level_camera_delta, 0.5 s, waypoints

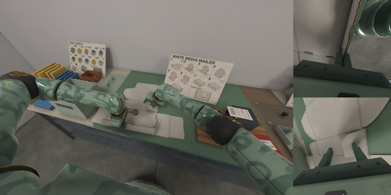R 19 525 450, -36 87 34, 89 43 -18, 60. L -136 527 280, 1 100 0, -20 1 -98, 3. Base. Head 14 46. Camera 1421, 0 72 70, 100 0 0

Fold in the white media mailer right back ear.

R522460494506501490488 L500500500500501501497 B500500500 E499500
